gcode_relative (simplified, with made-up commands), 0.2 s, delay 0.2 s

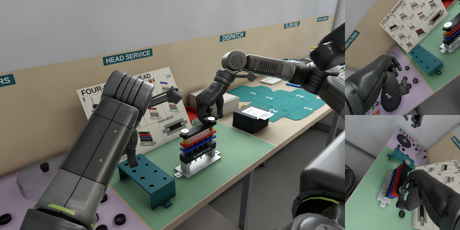R 508 -101 995, 0 0 -100, 17 99 0, 12, tips 17 27 107, 18 66 108, 6 43 74, -10 41 66, -21 39 60. L 443 268 1053, 0 0 -100, -99 17 0, 16, tips 17 -25 106, 17 -69 107, 6 -43 74, -10 -41 66, -22 -39 60. Base. Camera 3 489 1390, 70 -58 -43, -65 -76 -4

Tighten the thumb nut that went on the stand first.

T1 G91 G1 X0.0 Y0.0 Z0.0 A0.0 B0.0 C0.0 S0.0
T1 M100 (thumb) 0.4 5.8 -2.4
T1 M100 (index) 0.2 -5.6 -2.0
T1 M100 (middle) 0.0 0.1 -1.8
T1 M100 (ring) 0.0 0.0 -1.7
T1 M100 (little) 0.2 1.4 -1.7
T2 G91 G1 X0.0 Y0.0 Z0.0 A0.0 B0.0 C0.0 S16.2
